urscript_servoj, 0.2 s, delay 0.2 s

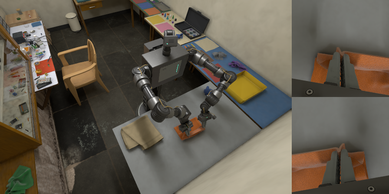R joints 95 10 -121 100 -52 -32 -2, 592 -71 864, 53 10 -84, 1 -99 -12, 4. L joints 85 22 -104 100 -54 -34 -27, 603 97 864, 51 -18 -84, -14 -98 12, 4. Torso joints 733. Base. Camera 772 -599 2038, -49 28 -83, 49 87 1
servoj([1.6531, 0.1830, -2.1049, 1.7532, -0.9093, -0.5634, -0.0407]) # right
rq_move(246) # right
servoj([1.4777, 0.3886, -1.8217, 1.7435, -0.9495, -0.5993, -0.4658]) # left
rq_move(246) # left
set_torso([0.733])
set_base([0.000, 0.000, 0.0000])

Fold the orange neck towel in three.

servoj([1.6455, 0.1863, -2.1023, 1.6873, -0.8729, -0.5288, -0.1079]) # right
rq_move(255) # right
servoj([1.4758, 0.3804, -1.8160, 1.6735, -0.9185, -0.5605, -0.5271]) # left
rq_move(255) # left
set_base([-0.016, 0.000, 0.0004])
